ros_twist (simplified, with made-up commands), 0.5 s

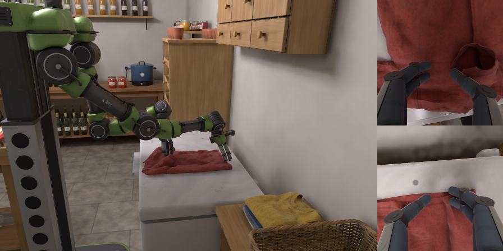R 751 46 886, 35 -5 -93, 1 -100 6, 32, tips 0 -25 145, 12 24 147, -12 24 146. L 462 108 890, 17 -5 -98, -32 -95 -1, 34, tips 0 26 145, 12 -25 146, -12 -25 146. Base. Camera 374 -1168 1484, 14 94 -32, 99 -15 1

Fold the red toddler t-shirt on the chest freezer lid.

right_twist: {linear: {x: -0.009, y: 0.000, z: 0.049}, angular: {x: 0.02, y: -0.03, z: 0.00}}
right_gripper: {position: 0.032}
right_thumb: {thumb_x: 0.000, thumb_y: 0.000, thumb_z: 0.000}
right_index: {index_x: 0.000, index_y: 0.000, index_z: 0.000}
right_middle: {middle_x: 0.000, middle_y: 0.000, middle_z: 0.000}
left_twist: {linear: {x: 0.008, y: -0.011, z: 0.072}, angular: {x: 0.04, y: -0.07, z: 0.16}}
left_gripper: {position: 0.035}
left_thumb: {thumb_x: 0.000, thumb_y: 0.000, thumb_z: 0.000}
left_index: {index_x: 0.000, index_y: 0.000, index_z: 0.000}
left_middle: {middle_x: 0.000, middle_y: 0.000, middle_z: 0.000}
cmd_vel: {linear: {x: 0.000, y: 0.000}, angular: {z: 0.000}}
